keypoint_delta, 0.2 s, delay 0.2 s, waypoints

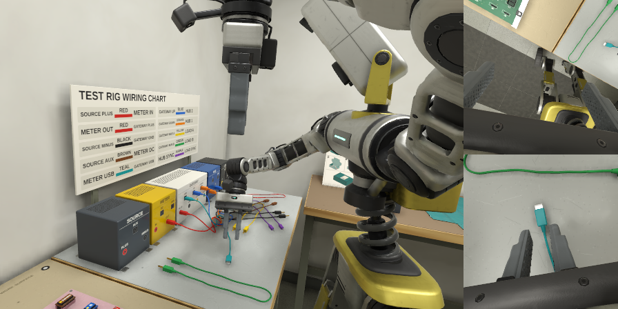R 24 390 725, -4 87 -50, -100 1 10, 23. L 12 30 394, 0 100 0, 7 0 100, 110. Base. Camera 453, 1 20 98, 100 -6 0

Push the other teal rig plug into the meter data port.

R498541477499500500499500500 L500500500 B500500500
